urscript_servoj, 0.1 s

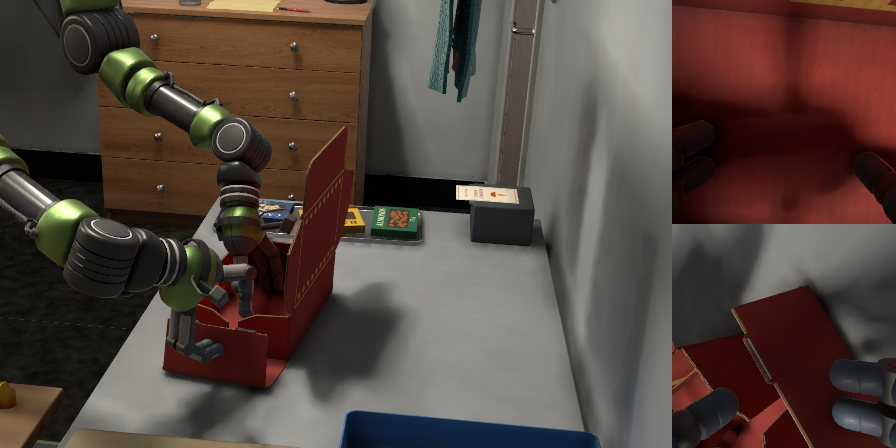R joints 31 -3 80 73 -75 76, 499 -276 851, 40 33 -86, -53 -68 -51, 48, tips 0 -33 129, 12 32 130, -12 33 131. L joints -30 10 67 38 -55 92, 494 -64 801, 25 0 -97, -13 -99 -3, 83, tips 0 51 146, 12 -49 147, -12 -49 146. Torso joints 753. Camera 769 -1384 1486, -11 92 -38, 99 14 3
servoj([0.5432, -0.0502, 1.3963, 1.2789, -1.3078, 1.3231]) # right
rq_move(158) # right
set_thumb([0.000, -0.033, 0.129]) # right
set_index([0.012, 0.032, 0.130]) # right
set_middle([-0.012, 0.033, 0.131]) # right
servoj([-0.5263, 0.1748, 1.1691, 0.6567, -0.9600, 1.5978]) # left
rq_move(87) # left
set_thumb([0.000, 0.051, 0.146]) # left
set_index([0.012, -0.049, 0.147]) # left
set_middle([-0.012, -0.049, 0.146]) # left
set_torso([0.753])

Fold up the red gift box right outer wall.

servoj([0.5411, -0.0473, 1.3932, 1.2793, -1.3046, 1.3254]) # right
servoj([-0.5278, 0.1856, 1.1080, 0.6769, -0.9235, 1.5626]) # left
rq_move(118) # left
set_thumb([0.000, 0.049, 0.147]) # left
set_middle([-0.012, -0.033, 0.148]) # left
set_torso([0.751])
